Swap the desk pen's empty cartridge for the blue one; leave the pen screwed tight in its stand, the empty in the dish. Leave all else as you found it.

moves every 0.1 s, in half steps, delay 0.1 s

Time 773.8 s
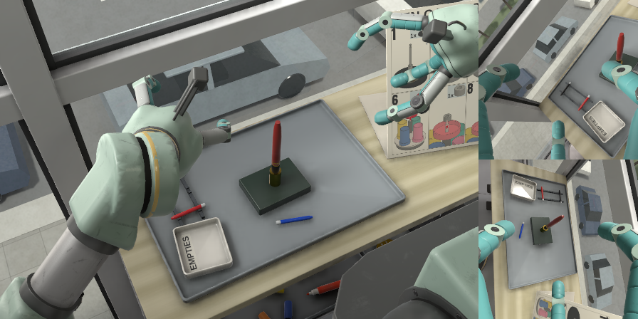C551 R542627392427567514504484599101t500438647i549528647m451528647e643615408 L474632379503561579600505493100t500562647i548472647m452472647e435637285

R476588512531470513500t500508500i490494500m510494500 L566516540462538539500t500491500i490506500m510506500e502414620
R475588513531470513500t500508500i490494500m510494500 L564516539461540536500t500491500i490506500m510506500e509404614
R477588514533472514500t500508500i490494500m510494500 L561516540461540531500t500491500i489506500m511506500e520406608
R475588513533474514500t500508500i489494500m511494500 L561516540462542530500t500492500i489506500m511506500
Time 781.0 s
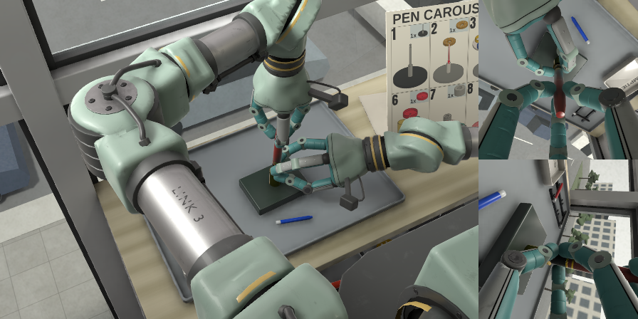C551 R511686400406534506474419552011t500493647i507504648m478513647e636656390 L510664402500600500502500400009t500514646i510495646m490494646e464603350

Ri490494494
Rt500514492i481489487m519489491 L500498496500498500500
Rt500520487i474484478m526485484 L500496496500490500500i484508490m514510491
Rt500522485i471483475m529483481 L500496496500468500500
Rt500522485i471483474m529483481 L499496497500426500500
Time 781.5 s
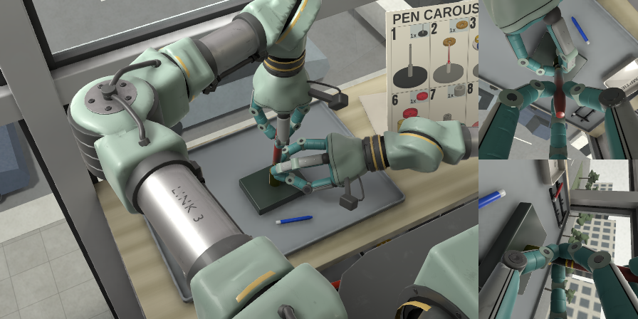C551 R511686400406534506474419552007t500495645i506504646m481511646e636656390 L510664402500600500504500400009t500514646i511495646m490494646e464603350

Ri470483474 L499498497500390500500e506534500
Rt500524482i468481469m532481477 L499498497502370501500
Rt500527480i465479465m535479473 L502498496502366501500i482506490m513512491
Rt500528478i464479462m536478470 L502498496502364501500
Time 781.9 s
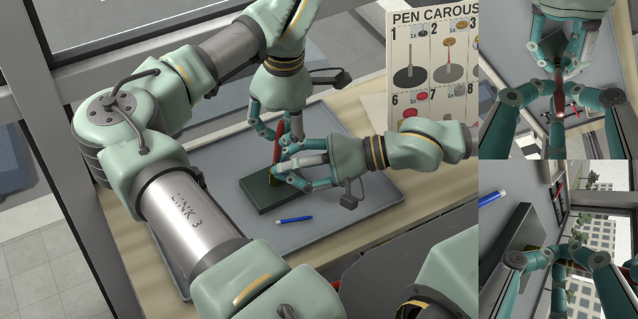C551 R511686400406534506474419552005t500496645i505504646m482511646e636656390 L510664402500600500560500420009t500514646i513497646m492493646e464608349

L502496496500364500500t500492496i483499493m505513494e510542498
Rm536478469 L499496497500364500500t500491496i482498492m505515494
L500498496500366500500t500492496i483498493m504515494
Rm536478470 L500498496502368501500t500491496i486503493m510512493
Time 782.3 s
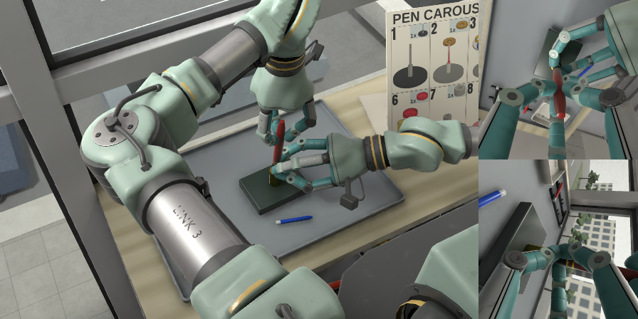C551 R511686400406534506474419552005t500496644i505504646m482511646e636656390 L510664402500600500600500496009t500514646i510495646m489494647e465615349

L500496496502370501500t500489495i487505493m516512490
L499496497500372500500t500488494i487507492m518511488e510518502
L499496497500372500500e507508503
L499498497500372500500m518511489e504502502
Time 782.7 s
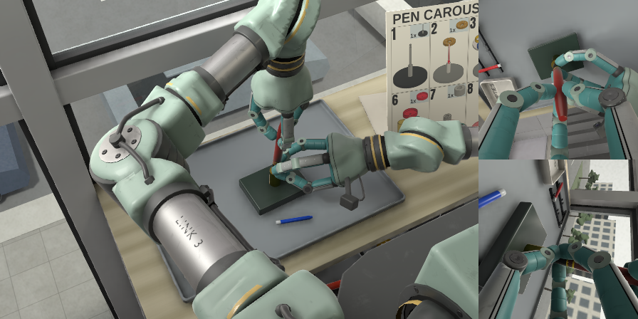C551 R511686400406534506474418552005t500496645i505504646m482511646e636656390 L510664402500600500569500572009t500514646i508494646m487495647e467620349

L500496496500372500500e504502502
L500496496500370500500e502500501
Rm536479470 L500498496500370500500e501496503
L499496497500372500500e501496503
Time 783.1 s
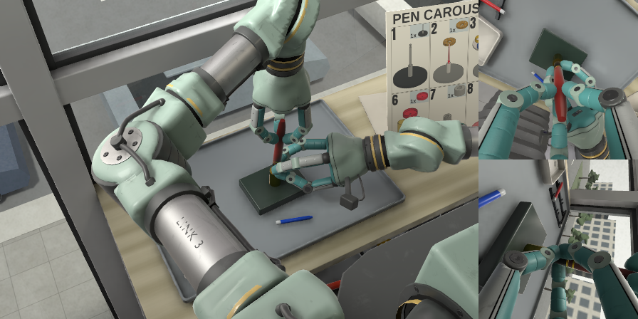C551 R511686400406534506474419552005t500496644i505504646m482511646e636656390 L510664402500600500493500600009t500514646i508494646m487495647e467620349

L499496497500372500500e503498503
L499496497500370500500e504502502
L502496496500370500500i488507492m517511489e504502502
L502496496500372500500e504502502
